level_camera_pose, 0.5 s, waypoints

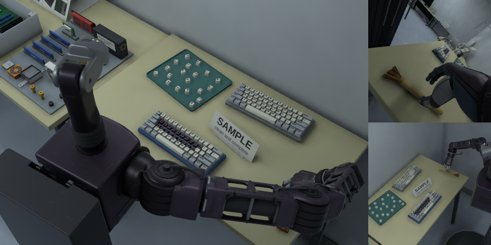R 296 1209 730, -7 100 4, -87 -8 48, 37, tips 13 14 105, 20 64 105, 5 64 105, -9 33 56, -18 33 50. Base. Camera 1260, -2 76 65, 100 2 0
R574802432493600504413492548037t500500500i500500500m500500500r500500500l500500500 B500500500

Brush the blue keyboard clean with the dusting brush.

R574813432493600504413492548036t500502500i500499500m500499500
